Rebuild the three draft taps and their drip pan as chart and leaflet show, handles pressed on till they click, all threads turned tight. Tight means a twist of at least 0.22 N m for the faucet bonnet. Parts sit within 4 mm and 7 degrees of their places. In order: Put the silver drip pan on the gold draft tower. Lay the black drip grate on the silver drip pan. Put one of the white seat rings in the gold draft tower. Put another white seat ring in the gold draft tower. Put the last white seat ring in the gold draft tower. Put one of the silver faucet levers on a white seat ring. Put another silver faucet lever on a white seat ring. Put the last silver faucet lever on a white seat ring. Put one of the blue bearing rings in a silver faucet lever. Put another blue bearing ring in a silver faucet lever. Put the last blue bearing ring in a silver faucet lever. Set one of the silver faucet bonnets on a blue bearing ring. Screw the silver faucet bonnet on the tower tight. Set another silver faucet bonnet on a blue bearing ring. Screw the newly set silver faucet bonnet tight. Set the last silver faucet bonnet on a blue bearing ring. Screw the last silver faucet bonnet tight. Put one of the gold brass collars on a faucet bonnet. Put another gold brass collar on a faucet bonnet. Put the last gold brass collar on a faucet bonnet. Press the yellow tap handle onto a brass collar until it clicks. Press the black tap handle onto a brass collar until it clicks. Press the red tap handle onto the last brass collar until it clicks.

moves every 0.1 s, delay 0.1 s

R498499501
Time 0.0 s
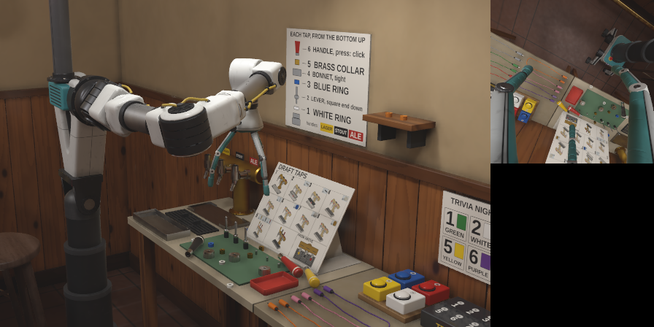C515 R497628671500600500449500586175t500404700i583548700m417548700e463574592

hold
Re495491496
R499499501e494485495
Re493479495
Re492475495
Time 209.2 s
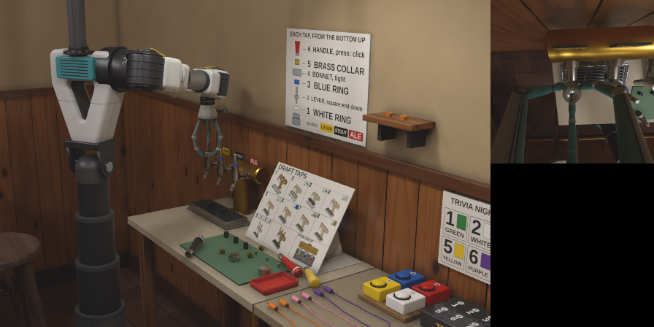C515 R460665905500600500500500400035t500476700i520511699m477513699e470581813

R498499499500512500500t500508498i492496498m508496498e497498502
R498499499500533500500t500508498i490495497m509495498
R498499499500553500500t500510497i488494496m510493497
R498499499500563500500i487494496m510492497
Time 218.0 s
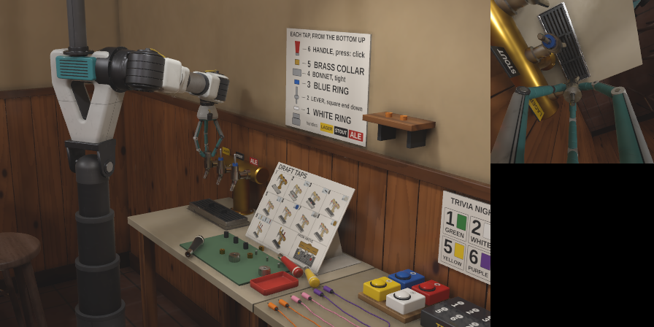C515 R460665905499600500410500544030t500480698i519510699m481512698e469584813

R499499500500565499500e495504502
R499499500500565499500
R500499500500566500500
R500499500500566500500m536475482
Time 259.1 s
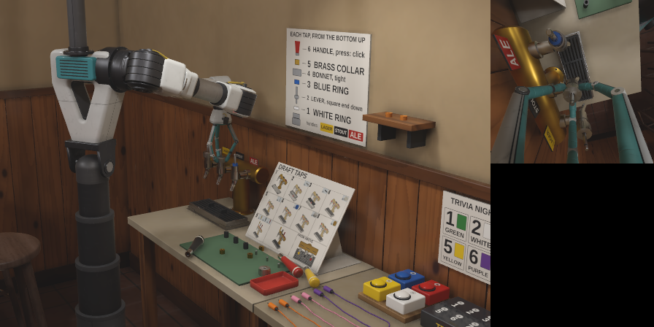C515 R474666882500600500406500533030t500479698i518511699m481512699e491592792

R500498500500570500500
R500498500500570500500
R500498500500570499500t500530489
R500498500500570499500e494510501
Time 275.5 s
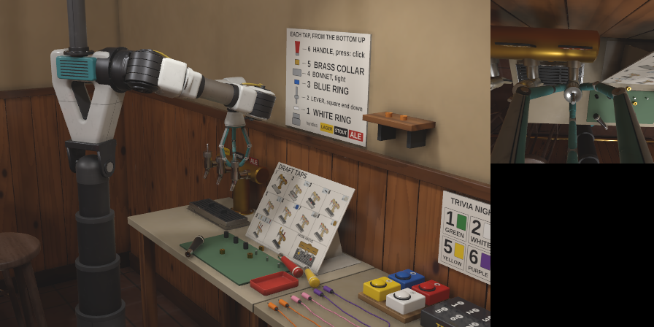C515 R488664861500600500508500400032t500480699i519513699m479513699e506591771

R499500499500561500500
R498500499500566500500
R498500499500567500500
R498500499500568500500
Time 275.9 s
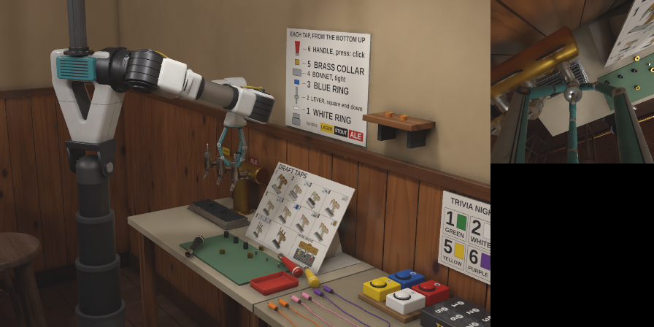C515 R488664861500600500450500413031t500480699i519513699m480513699e505594770

R498499500500568500500
R497500500499567500500
R497500501499567500500
R497500501500567500500e494510501
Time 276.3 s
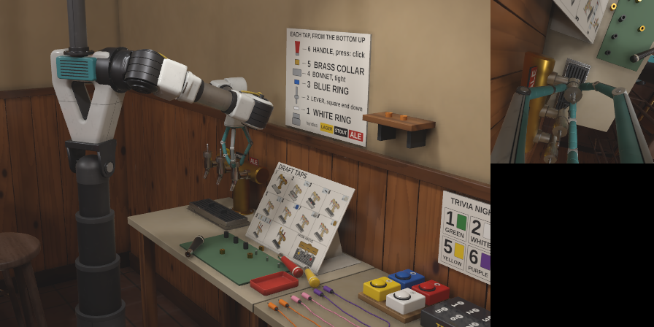C515 R488664860500600500403500475031t500480699i519512699m480513699e503598770

R497499501500568499500
R498499501500568499500
R498500501500568500500
R498500502500568500500i481493494m515489495
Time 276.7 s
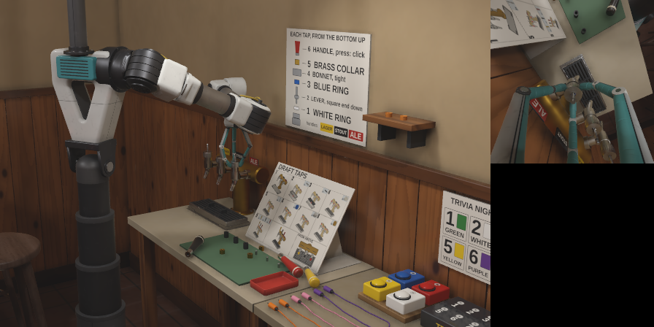C515 R488664860500600499415500553031t500480699i520512699m481513699e501602770

R498500502500568500500
R498500502500568499500
R499499502500567499500e495508500
R499499502501567499500e499504499
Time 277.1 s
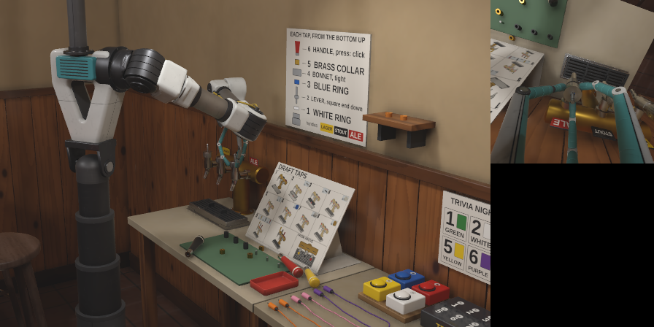C515 R488664860500600499479501598031t500479699i520511699m481512699e497607771

R500499502501568499500i481495495m515490495e500502499
R500500501501568500500e501500499
R500499501500568500500
R500499501500568500500e501499499
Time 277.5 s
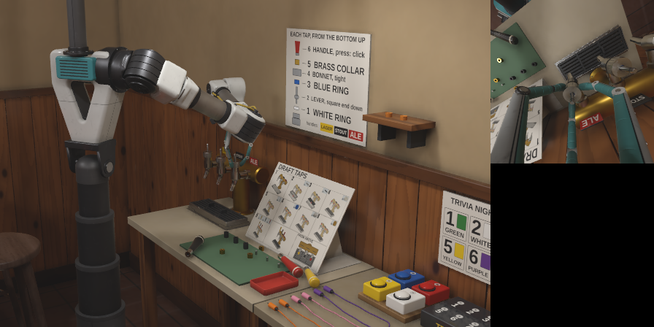C515 R488664860500600500555500583031t500479699i519511699m480511699e497608771

R500500501500568499500e500501500
R500500501500568499500t500515495i483494495m516492495e503496499
R500499500500568499500e500500499
R501499500500568500500
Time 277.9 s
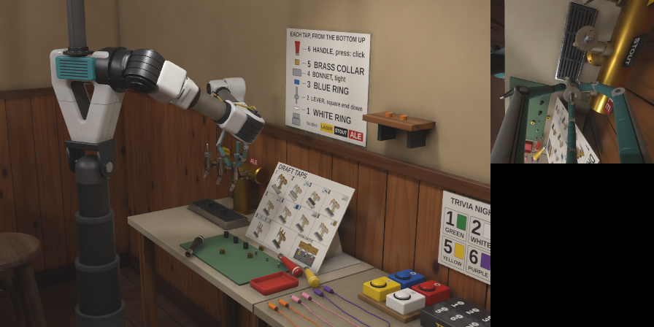C515 R488664861500600499598500518031t500479699i518512699m479511699e497608771

R501500500500567500500
R501500499500564500500t500510497i488494496m513494496
R500500499500545499500t500503499i496498499m505498499
R500500499500524499500t500499500i501500500m499500500
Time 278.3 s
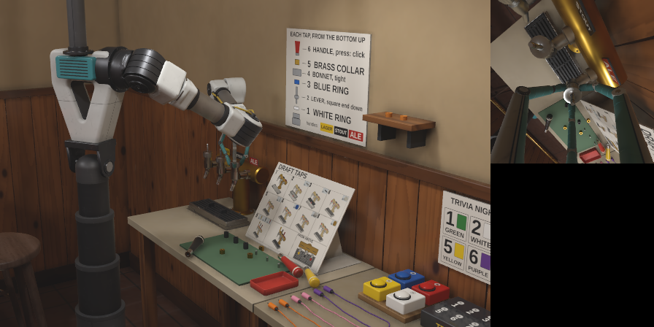C515 R488664861499600500582501443031t500480698i518513699m479512699e494612772

Rt500499500i501501500m499500500
Rt500498500i501501500m498500500
Rt500498500i502501500m498501500
Rt500495500i505502500m496503500
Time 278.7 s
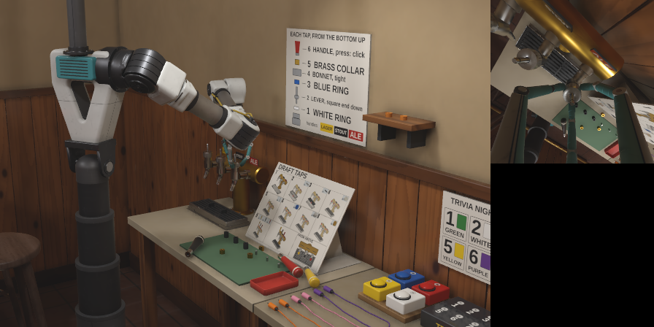C515 R488665861500600500568500427036t500477699i519513699m477512699e492614772

Rt500495500
Ri504501500m499501500
Rt500498501
hold
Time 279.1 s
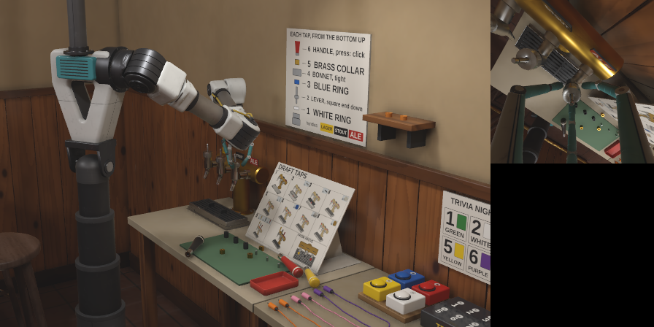C515 R488665861500600500568500427046t500471699i525515699m473515699e492614772

hold
R498498500500478500500m500501500e508491499
R498498500500456500500
R499498499500440500500
R498499499500435500500
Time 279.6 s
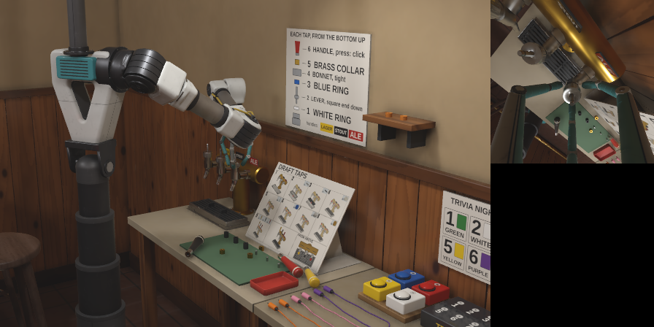C515 R488665861500600500582500443046t500470700i525515699m474515699e494612772

R498498499500434500500
R498498499500433501500e512482497
R499498500500433501500
R499499500500433501500
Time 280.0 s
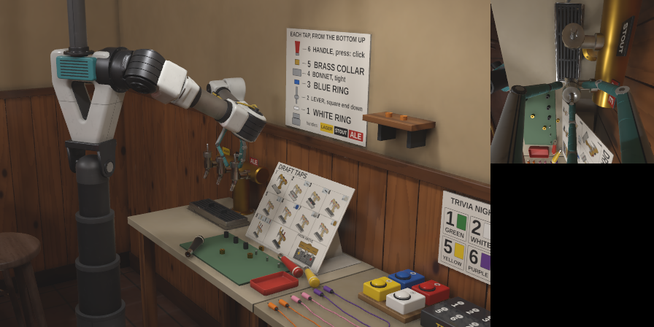C515 R488665861500600499599500517046t500470700i525515699m474515699e498606771

R499499500500433500500
R499499499500433500500
R499498499500433500500
R498499499500433501500e508485499
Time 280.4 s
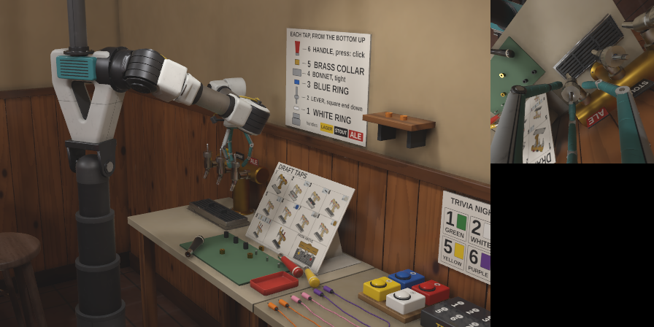C515 R488665861500600499557500582046t500470700i525515699m474515699e501601771

R498498500500433501500
R499499500500433500500
R499498499500433500500
R498499499500433500500
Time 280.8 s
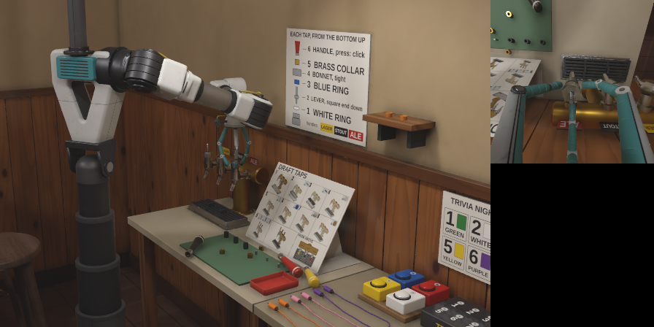C515 R488665861500600499481501598046t500470700i525515699m474515699e503597771

R498498499500433500500
R498499499500433500500
R499498500500433500500e505487500
R499499499500433501500
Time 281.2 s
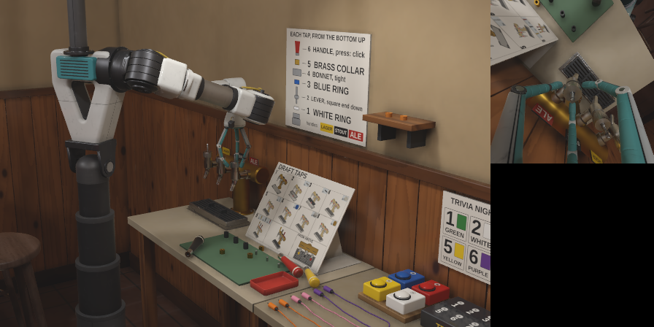C515 R488665861500600500416500555046t500470700i525515699m474515699e505593771

R499498500500433500500
R499499499500433500500
R498498500500433500500
R498499499500433500500
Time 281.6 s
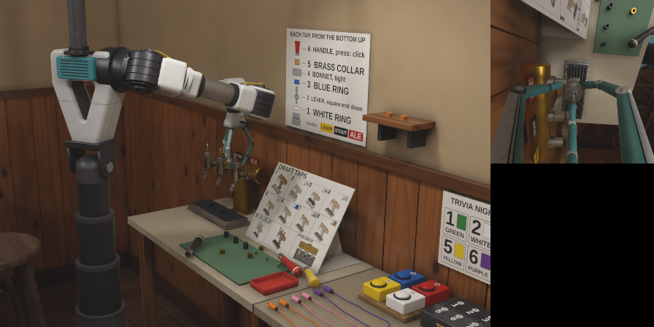C515 R488665861500600500402500478046t500470700i525515699m474515699e506590771

R498499500500432500500
R499498499500432500500t500503500i499499500m502499500e503490500
R499498499500433500500t500505500i497498500m504498500
R498498499500437501500t500505500
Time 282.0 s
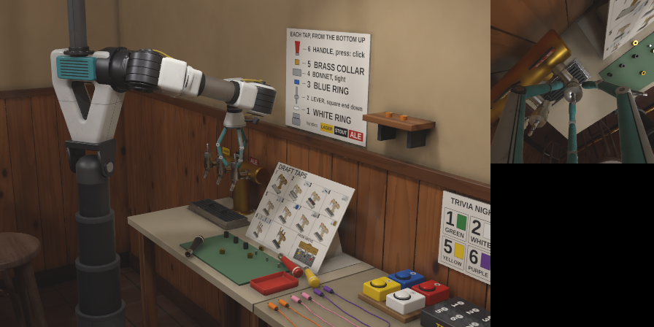C515 R488665861500600499448500415046t500471700i525515699m474515699e507587771

R498499499500455501500t500505500i497498500m503498500
R499499498500476500500t500505500i497498500m503498500
Rt500505500i497498500m503498500
Rt500500499i497498501m499500501
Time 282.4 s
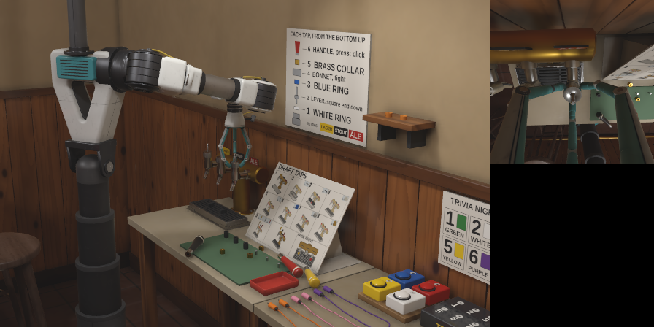C515 R488665861500600499503499400036t500477700i521512699m478513699e507585771

R498499498t500500499i497498500m499501500
Rt500505499m504498499
Rt500511498i492496497m511494497
Ri492496497
R498499499500512500500
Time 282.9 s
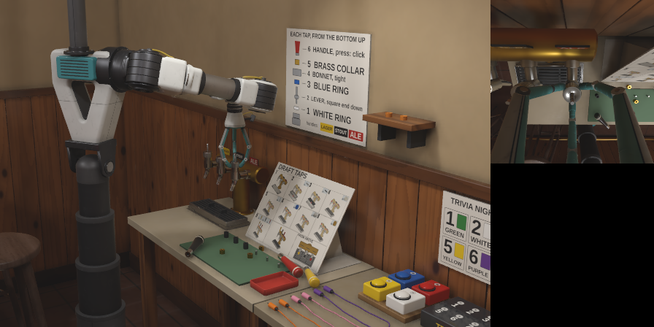C515 R488665860500600499505499400033t500478700i519511699m480512699e507585771

R499499498500533500500t500511497i490495497m510493497
R499499498500552500500t500513496i488494496m511491496
R499499499500562500500t500514496i486493495m512490496e499506498
R499499499500566500500t500515496i485492495m514490495
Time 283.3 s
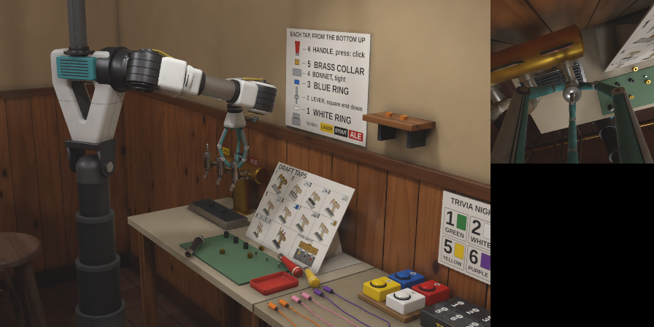C515 R488665860500600500466500406032t500478699i519511699m480512699e507586771

R498499499500567500500t500516495i484491494m516489494
R498499499500567499500
R498499499500567499500
R498498499500567500500t500515496e498507500
